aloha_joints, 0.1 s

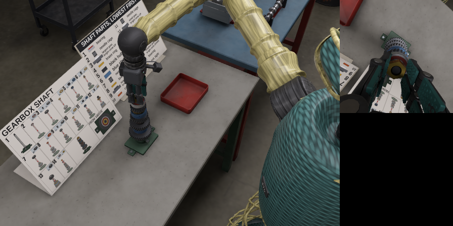R joints 136 71 57 125 108 91 -112, 559 -362 271, 0 1 -100, 31 95 1, 29. Torso joints 581. Base. Camera 525 509 1223, -6 -63 -77, -100 9 0
[2.378, 1.244, 0.996, 2.174, 1.881, 1.596, -1.961, 0.26, 0.581, 0.000, 0.000, 0.000]

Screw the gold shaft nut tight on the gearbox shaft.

[2.406, 1.240, 0.963, 2.175, 1.883, 1.585, -1.529, 0.13, 0.580, 0.000, 0.000, 0.000]
